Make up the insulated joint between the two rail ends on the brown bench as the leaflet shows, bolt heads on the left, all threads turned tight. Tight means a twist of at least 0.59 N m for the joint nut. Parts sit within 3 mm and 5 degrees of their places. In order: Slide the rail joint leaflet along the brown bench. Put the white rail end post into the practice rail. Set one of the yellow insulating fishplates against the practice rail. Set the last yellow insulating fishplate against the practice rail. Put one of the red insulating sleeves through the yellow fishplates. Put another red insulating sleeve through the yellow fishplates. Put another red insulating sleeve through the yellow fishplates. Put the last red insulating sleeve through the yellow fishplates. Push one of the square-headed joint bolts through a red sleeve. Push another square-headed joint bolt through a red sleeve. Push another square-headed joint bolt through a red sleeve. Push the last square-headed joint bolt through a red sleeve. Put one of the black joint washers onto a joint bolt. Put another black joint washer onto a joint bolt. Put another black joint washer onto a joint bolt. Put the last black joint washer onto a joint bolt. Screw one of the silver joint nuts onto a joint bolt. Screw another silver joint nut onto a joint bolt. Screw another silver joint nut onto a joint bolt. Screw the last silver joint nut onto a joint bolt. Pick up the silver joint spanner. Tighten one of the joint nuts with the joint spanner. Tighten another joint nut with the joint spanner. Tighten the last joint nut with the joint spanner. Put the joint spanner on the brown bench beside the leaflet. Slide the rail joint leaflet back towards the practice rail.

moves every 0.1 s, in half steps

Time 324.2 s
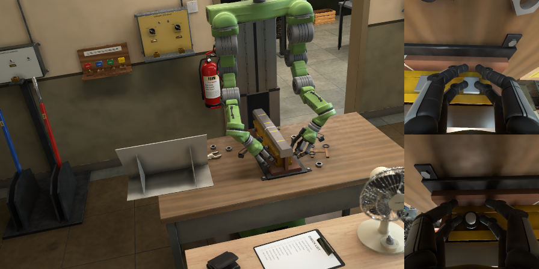C529 R551762637560579510483500599050t518467647i518533647m482524648r482473648e513704707 L585760643442581490517500401011t518514647i518486647m482486646r482513646e612705725

Rm500507499r500493499 Lr500504502
Rt500500499i500501500m500510499
Rt500502500i500498500m500507499r500496499 Lr500505502
hold
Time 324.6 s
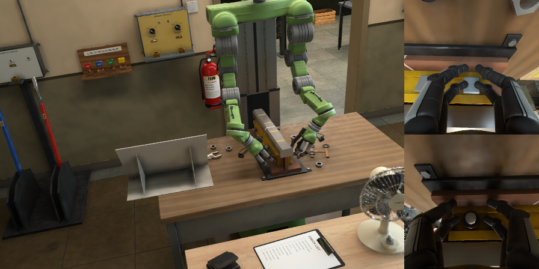C529 R551762637560579510483500599054t518466646i518535647m482532647r482467647e513704707 L585760643442581490517500401011t518514647i518486647m482486646r482513646e612705725

R494500499499500508500r500500499
R484500496496500522500
R482498496496500524500
R488498499497500514500
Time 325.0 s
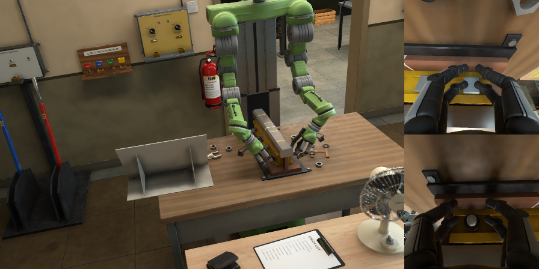C529 R549762636551585509483500599051t518467647i518534647m482533647r482467647e514703708 L585760643442581490517500401011t518514647i518486647m482486646r482513646e612705725

hold
Lm500499501r500506502
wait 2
Rt500503500i500497500m500497500r500503500 Lm500499501
Rt500509500i500491500m500491500r500508500
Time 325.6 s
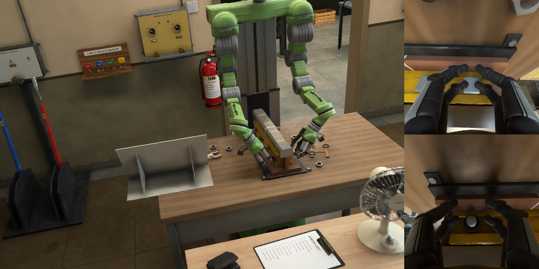C529 R549762636550586508483500599048t518469647i518532647m482532647r482468647e514703708 L585760643442581490517500401011t518514647i518486647m482486646r482514646e612705725

Rt500512500i500487500m500488500r500512500
Rt500513500i500487500m500487500r500512500
Rt500512500i500487500m500487500r500512500
Rt500506500i500494500m500494500r500507500
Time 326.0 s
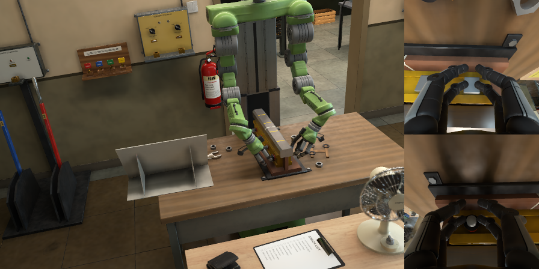C529 R549762636550586508483500599017t518485647i518517647m482517647r482482647e514703708 L585760643442581490516500401011t518514647i518486647m482486646r482514646e612705725

Rt500504500i500494500m500494500r500505500
Rt500502499i500497499m500497499r500502499 Lr500506502
Rt500506497i500491496m500490496r500508496 Lm500498501
Rt500501500i500499500m500497499r500504500
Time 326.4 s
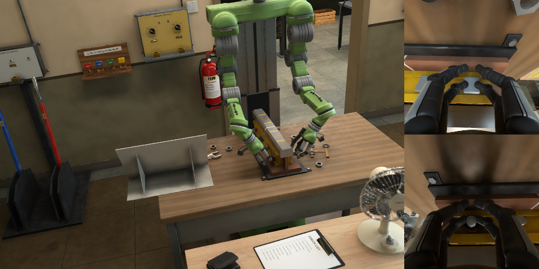C529 R549762636550586508483500599005t518489645i518510645m482514647r482484646e514703708 L585760643442581491516500401011t518514647i518486647m482486646r482514646e612705725

Rr500504500
Rr500505500 Lr500507503
Rm500497499r500506499
Rm500496499
Rr500506499
Rm500495499r500507499
Rr500507498
R502500502m500494498
R510500503r500508497
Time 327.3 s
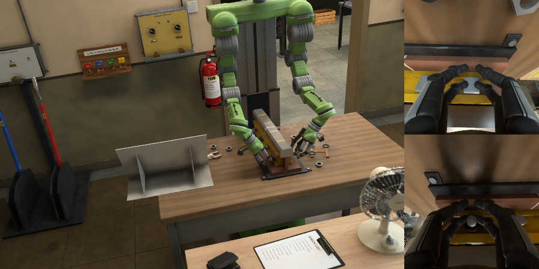C529 R549762636550586508483500599009t518487647i518513647m482515648r482485648e514703708 L585760643442581490517500401011t518514647i518486647m482486647r482513646e612705725

R514498503 Lm500498501
R514498503m500493498r500508497
R508496503 Lr500508503
R504498502m500493497r500509496
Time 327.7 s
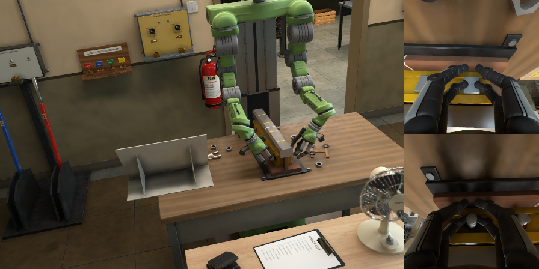C529 R551762637549587508483500599009t518487647i518513647m482515647r482485648e514703708 L585760643442581490516500401011t518514647i518486647m482486647r482513646e612705725

Rm500492497
hold
Rr500510496 Lm500497501
R502496502
Rm500491497r500511496
Lr500509503
Rt500497500i500503500m500493497r500509496
Rt500492500i500508500m500500497r500503496
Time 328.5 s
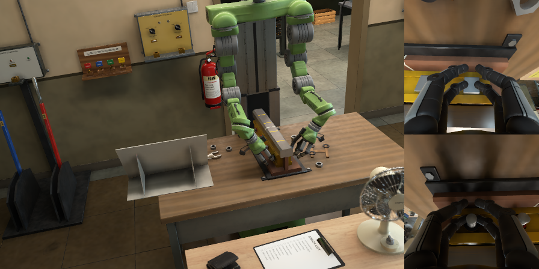C529 R551762637549587508483500599013t518486647i518514647m482514647r482485647e514703708 L585760643442581490517500401011t518514647i518486647m482486646r482513646e612705725

Rt500487500i500513500m500507497r500495496
Rt500484500i500516500m500515498r500488497
Rt500489500m500517500r500486499
Rm500514500r500486500 Lr500510503
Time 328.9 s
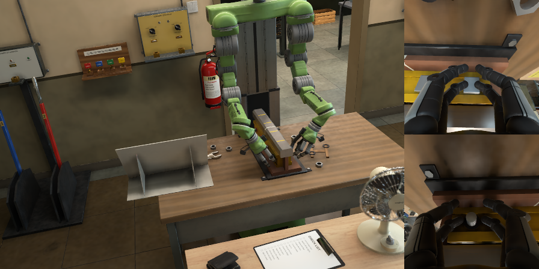C529 R552762637550586508483500599045t518469647i518530647m482529645r482473644e514703708 L585760643442581490517500401011t518514647i518486647m482486646r482514647e612705725

Rm500506502r500492502
Rm500501502r500497503
R492498499 L494498497
R470486495504502498500r500501501 L508496501m500497502
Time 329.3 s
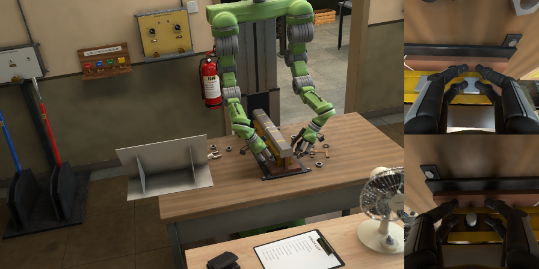C529 R551761637550586509483500599047t518469647i518531647m482532647r482468647e514703708 L585760643441581490517500401011t518514647i518486647m482485647r482515647e612705725

R455468491510506497500 L524492502
R471442485533516493500 L548488505500496498500m500501500r500503501
R502422484557528490500 L566482505502492496500m500502499r500494498
R524412480569538489500 L574478501509484493500r500492497
